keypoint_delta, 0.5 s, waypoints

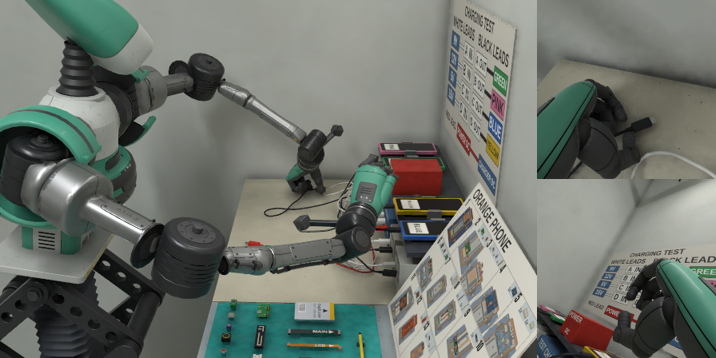R 208 504 1267, 38 30 88, 15 -95 26, 7, tips 17 31 106, 18 63 107, 6 43 74, -10 40 66, -21 39 60. L 116 717 1724, 35 92 17, 61 -8 -79, 7, tips 18 -31 107, 18 -62 107, 6 -43 74, -10 -40 66, -22 -39 60. Base. Camera 714, -1 36 93, 100 2 0

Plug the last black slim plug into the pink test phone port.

R500500500i500499500m500500501r500499500l500500500 L500502500496501505503500495t500495500i500504501m500500500r500500499l500500500 B500500500
